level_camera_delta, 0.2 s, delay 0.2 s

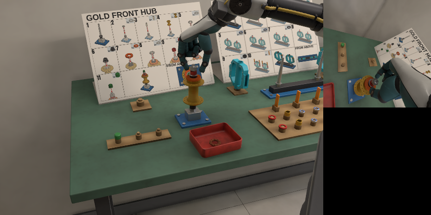R 75 296 731, 1 100 1, -90 1 43, 16, tips 15 26 124, 15 68 125, 7 44 71, -10 39 63, -22 39 56. Base. Camera 458, -2 50 87, 100 4 0

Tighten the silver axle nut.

R499500501498425501499t500499500i500499500m499500502r500501502l500500503 B500500500
